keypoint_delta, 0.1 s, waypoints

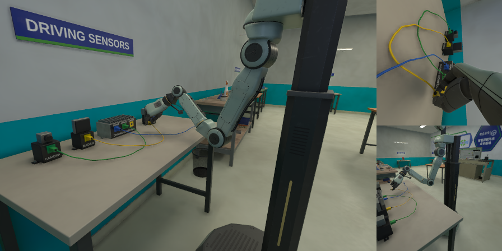R -230 277 1085, -40 75 53, -80 1 -60, 1, tips 20 43 148, 22 72 150, 8 54 76, -13 52 67. Base. Camera 351, 1 26 96, 100 -3 0

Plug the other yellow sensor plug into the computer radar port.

R473508500458500467472500465t505525491i504475489m500500500r500500500 B500500500
